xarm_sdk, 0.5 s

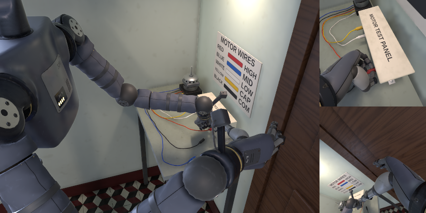R 593 -121 444, 9 96 -26, 100 -10 -1, 96, tips 15 -12 123, 21 106 124, 4 106 125, -13 107 122, -28 104 102. L 616 335 38, 49 -11 -87, 35 -88 31, 1, tips 16 -35 106, 19 -56 108, 7 -45 63, -10 -43 56, -22 -42 50. Camera 413 -597 841, -4 81 -58, 100 3 -2
right.set_servo_cartesian([593.2, -120.7, 443.6, -177.7, -75.0, 82.1])
right.set_gripper_position(850)
right.move_thumb(14.9, -12.0, 123.1)
right.move_index(21.1, 105.6, 124.2)
right.move_middle(3.9, 106.3, 125.3)
right.move_ring(-12.5, 106.7, 121.6)
right.move_little(-28.1, 104.4, 102.2)
left.set_servo_cartesian([616.0, 334.7, 37.7, 160.2, -23.1, 29.8])
left.set_gripper_position(5)
left.move_thumb(16.1, -34.7, 106.2)
left.move_index(18.6, -55.6, 108.4)
left.move_middle(6.6, -45.1, 62.5)
left.move_ring(-9.8, -42.8, 55.6)
left.move_little(-22.4, -41.6, 50.4)

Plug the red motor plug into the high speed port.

right.set_servo_cartesian([592.5, -120.7, 443.8, -177.7, -75.0, 82.1])
left.set_servo_cartesian([613.4, 334.4, 37.0, 160.3, -23.0, 29.9])
left.set_gripper_position(38)
left.move_thumb(16.3, -31.2, 106.7)
left.move_index(18.9, -58.5, 108.0)
left.move_ring(-9.9, -42.9, 55.5)
left.move_little(-22.1, -41.6, 50.3)
